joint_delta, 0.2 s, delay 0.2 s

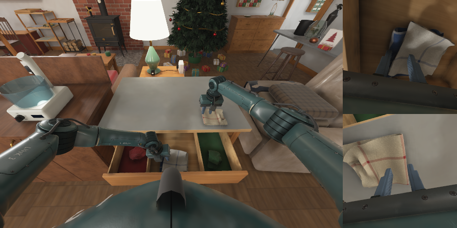R joints 67 19 -69 47 63 -76 23, 637 -206 810, 15 1 -99, -3 100 1, 32. L joints 64 20 -112 80 -111 43 71, 423 41 656, 6 -23 -97, 1 -97 23, 34. Torso joints 389. Base. Head 0 45. Camera 111 0 1319, 71 0 -71, 0 -100 0

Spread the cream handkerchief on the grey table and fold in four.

R500499500499500501500500 L567501484563508592551500 B500500500
